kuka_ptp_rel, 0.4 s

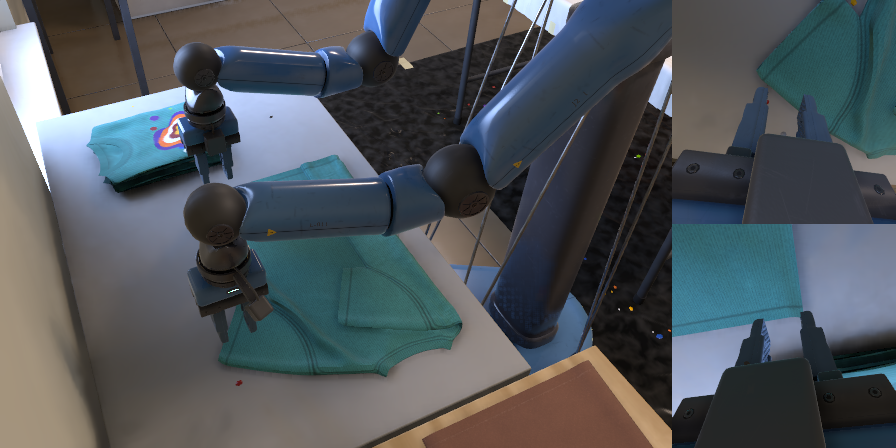R joints 0 18 90 0 -108 -90, 543 -220 67, 0 -1 -100, 100 0 0, 33. L joints -9 33 68 0 -101 -81, 622 127 76, 0 0 -100, -100 0 0, 32. Torso joints 654. Base. Camera 725 684 832, -30 -64 -71, -90 43 0

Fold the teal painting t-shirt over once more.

R: PTP_REL {A1 0.32, A2 -1.01, A3 -2.76, A4 0.46, A5 4.00, A6 -0.18}
L: PTP_REL {A1 0.19, A2 0.34, A3 -5.51, A4 0.49, A5 5.02, A6 -0.12}
